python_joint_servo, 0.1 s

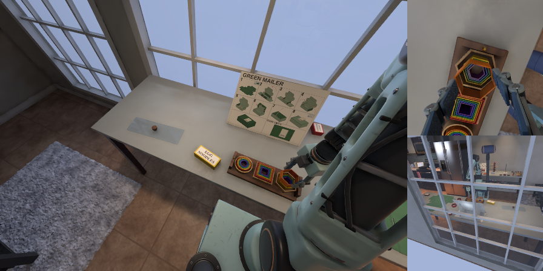R joints -13 22 -31 137 27 26 19, 339 -85 101, 0 1 -100, -87 -50 0, 65. Torso joints 385. Base. Camera -14 164 710, 52 24 -82, 41 -91 0
arm.servo_j([-0.223, 0.383, -0.542, 2.396, 0.465, 0.461, 0.339])
arm.gripper.move(0.065)
torso.move(0.385)
base.move(0.000, 0.000, 0.000)

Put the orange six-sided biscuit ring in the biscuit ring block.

arm.servo_j([-0.204, 0.395, -0.539, 2.394, 0.474, 0.457, 0.328])
arm.gripper.move(0.055)
